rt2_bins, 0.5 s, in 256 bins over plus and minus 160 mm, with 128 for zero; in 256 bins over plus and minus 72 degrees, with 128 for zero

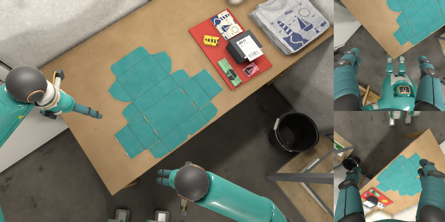R 386 -209 361, 1 0 -100, 0 100 0, 126, tips 0 -75 146, 12 74 147, -12 74 147. L 538 135 431, 0 0 -100, 0 -100 0, 126, tips 0 75 145, 12 -74 147, -12 -74 147. Base. Camera 397 -155 1112, 25 2 -97, 11 -99 0

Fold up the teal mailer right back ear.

0 128 128 128 128 128 128 0 128 128 128 128 128 128 128 128 128 128 128 128 128 128 128 0 128 128 128 128 128 128 128 128 128 146 57 140
